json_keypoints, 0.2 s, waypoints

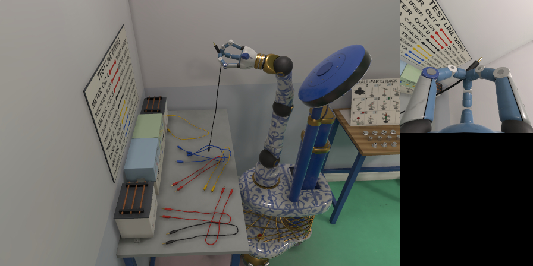R 349 61 674, 94 -33 11, -34 -80 50, 0, tips 0 -8 132, 6 3 129, -7 6 133. Base. Camera 423 1134 1134, 1 -78 -63, -100 1 -3
{"arm": {"points": [236.1, 100.5, 661.6, 352.2, 69.3, 669.4, 345.3, 53.1, 679.5], "thumb": [0.0, -8.4, 132.3], "index": [5.7, 3.4, 129.1], "middle": [-7.0, 6.4, 132.8]}, "base": [0.0, 0.0, 0.000]}

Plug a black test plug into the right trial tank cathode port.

{"arm": {"points": [238.2, 96.7, 670.7, 353.5, 65.5, 686.6, 346.1, 49.7, 696.5], "thumb": [0.0, 1.6, 124.8], "index": [-2.7, -1.2, 122.4], "middle": [6.4, -3.7, 120.6]}, "base": [0.2, -0.1, 0.000]}
